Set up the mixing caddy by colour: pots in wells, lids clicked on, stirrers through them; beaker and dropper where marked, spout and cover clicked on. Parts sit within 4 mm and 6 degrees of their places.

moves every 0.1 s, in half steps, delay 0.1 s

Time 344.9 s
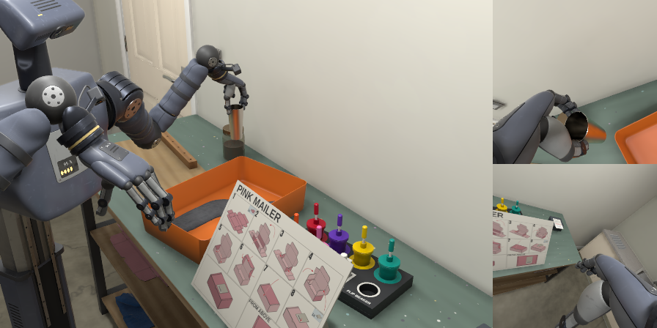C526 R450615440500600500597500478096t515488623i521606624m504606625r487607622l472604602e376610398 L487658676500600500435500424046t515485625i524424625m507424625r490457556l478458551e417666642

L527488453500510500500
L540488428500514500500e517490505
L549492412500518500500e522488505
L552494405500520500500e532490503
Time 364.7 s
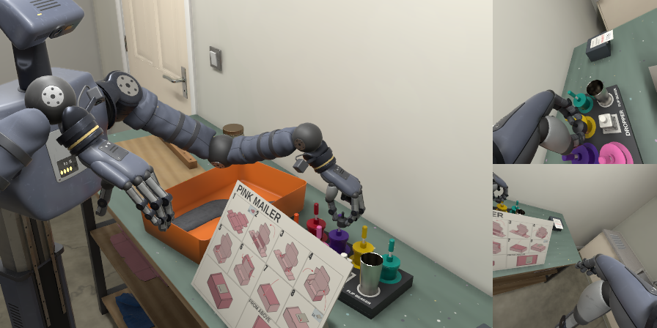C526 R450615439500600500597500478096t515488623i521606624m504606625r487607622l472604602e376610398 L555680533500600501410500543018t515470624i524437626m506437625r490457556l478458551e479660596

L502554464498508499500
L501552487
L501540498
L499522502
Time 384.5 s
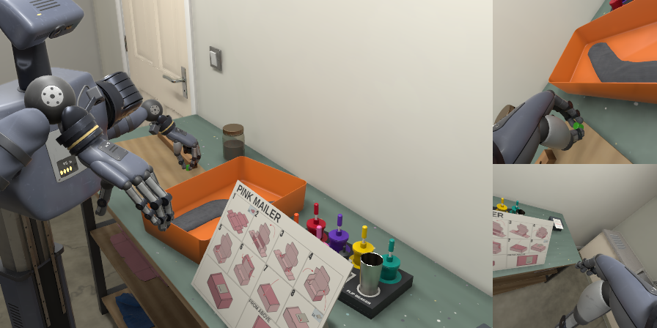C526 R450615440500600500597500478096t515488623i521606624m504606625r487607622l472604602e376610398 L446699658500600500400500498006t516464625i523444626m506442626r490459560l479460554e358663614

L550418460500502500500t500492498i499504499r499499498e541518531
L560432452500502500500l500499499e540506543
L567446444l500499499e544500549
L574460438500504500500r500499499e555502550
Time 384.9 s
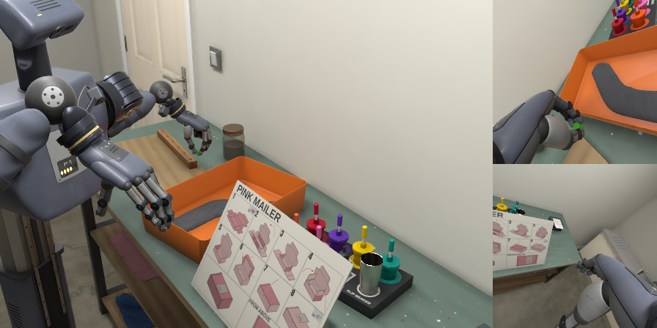C526 R450615439500600500597500478096t515488623i521606624m504606625r487607622l472604602e376610398 L458682648500600500400500500006t516464625i523444626m506442626r490458558l478459553e366666620

L577474433
L578484429498502499500
L579490427498502499500
L577496426500504500500
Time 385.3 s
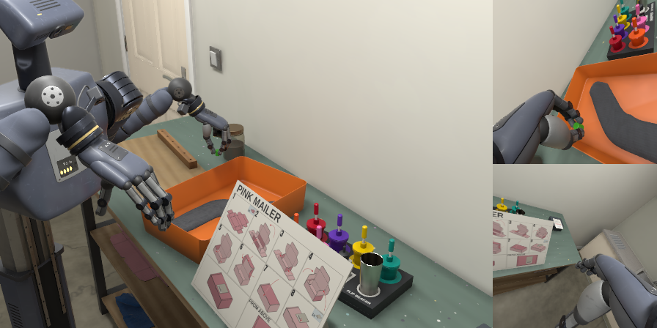C526 R450615440500600500597500478096t515488623i521606624m504606625r487607622l472604602e376610398 L475677633500600500400500502006t516464625i523444626m506442626r490457558l478459553e379667631

L576498424
L574500423500502500500
L572500422498504499500
L572500422
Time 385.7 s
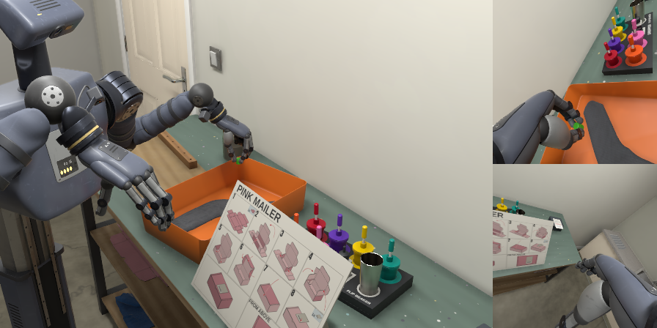C526 R450615440500600500597500478096t515488623i521606624m504606625r487607622l472604602e376610398 L491677617499600500400499504006t516464625i523444626m506442626r490457558l478459553e398668638

L571500421501502498500
L569498421501504498500
L568498418
L567498415498504499500
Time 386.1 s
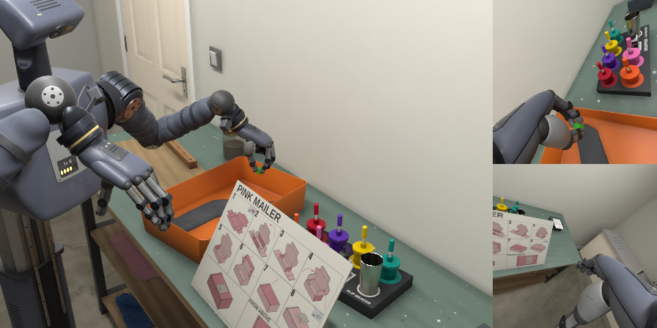C526 R450615440500600500597500478096t515488623i521606624m504606625r487607622l472604602e376610398 L507677599500600501400500507006t516464625i523444626m506442626r490457558l478459553e421666642

L565500415
L565500415498502499500
L563500414498504499500
L562498411e588502442
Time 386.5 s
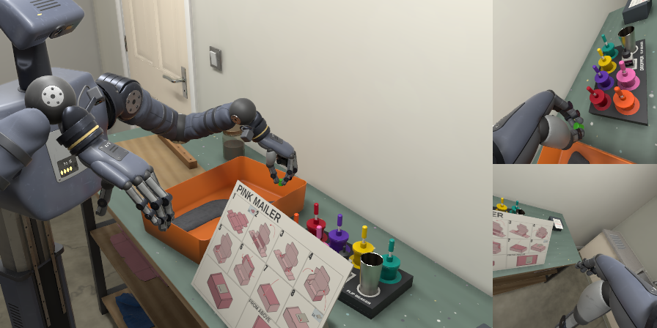C526 R450615440500600500597500478096t515488623i521606624m504606625r487607622l472604602e376610398 L521677581500600501400500508006t516464625i523444626m506442626r490457558l478459553e444660639

L561500409498504499500e581516424
L559500408498504499500
L557500407498504499500
L555502406498504499500
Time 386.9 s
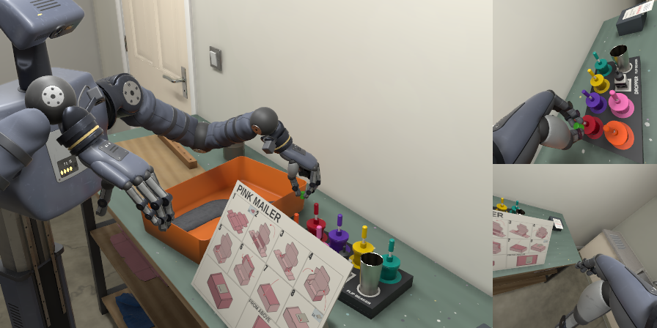C526 R450615439500600500597500478096t515488623i521606624m504606625r487607622l472604602e376610398 L535677562500600501401500511006t516464625i523444626m506442626r490457558l478459553e462662624

L554506405
L552508405498504499500
L549512406
L546518409
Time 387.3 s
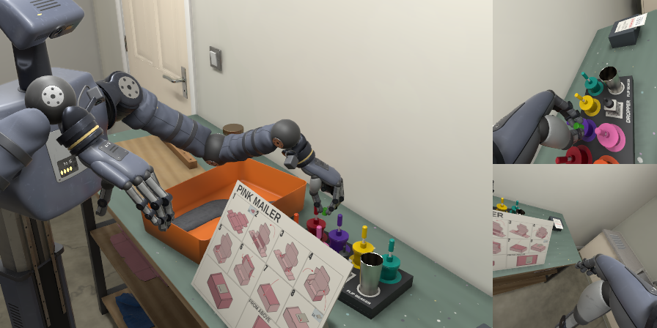C526 R450615439500600500597500478096t515488623i521606624m504606625r487607622l472604602e376610398 L547678542499600500401499513006t516464625i523444626m506442626r490457558l478459553e474663604

L538526421498504499500
L529530436
L517532460
L507530479
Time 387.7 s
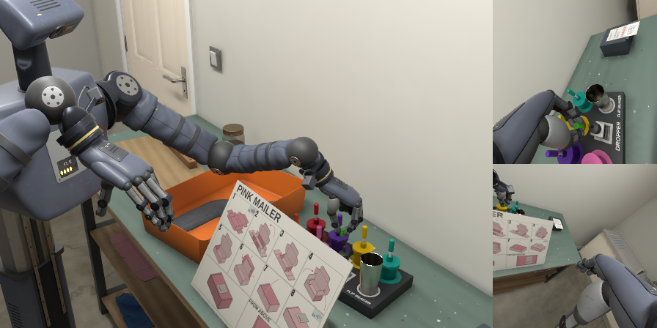C526 R450615439500600500597500478096t515488623i521606624m504606625r487607622l472604602e376610398 L555683527499600500401499514006t516464625i523444626m506442626r490457558l478459553e479662588

L502520494
L500508500
hold
hold
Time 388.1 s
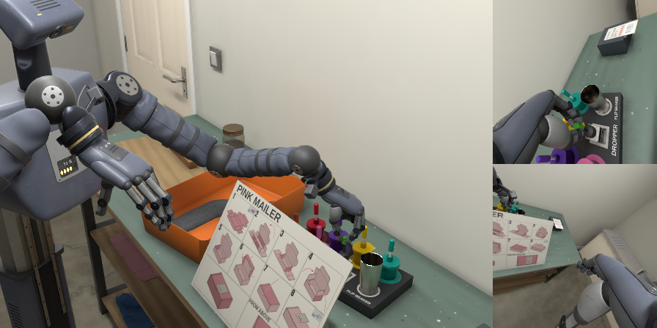C526 R450615440500600500597500478096t515488623i521606624m504606625r487607622l472604602e376610398 L555687525500600500401500514006t516464625i523444626m506442626r490457558l478459553e479663586

hold
L498502499507512494500
L497502497512524492500
L498504499509528495500
L500504500502526496500
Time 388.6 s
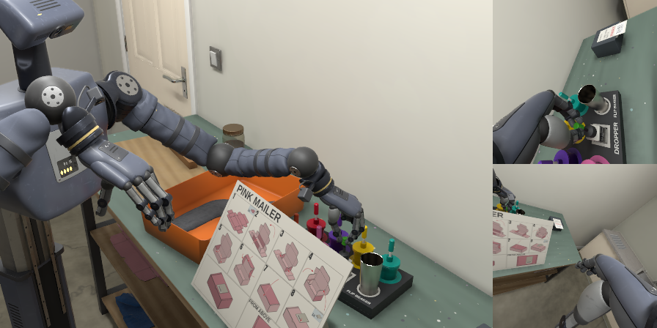C526 R450615439500600500597500478096t515488623i521606624m504606625r487607622l472604602e376610398 L555687525504600505403502526006t516464625i523444626m506442626r490457558l478459553e479663587

L500504500498516499500
hold
L500498500500500500500
hold
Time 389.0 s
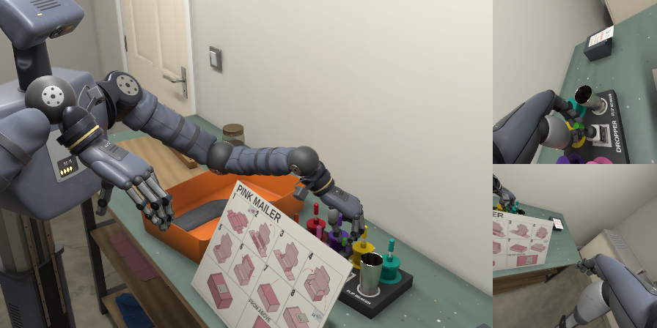C526 R450615440500600500597500478096t515488623i521606624m504606625r487607622l472604602e376610398 L555688525505600504406503535006t516464625i523444626m506442626r490457558l478459553e479663589

L500500500
L499502502
hold
L499506502
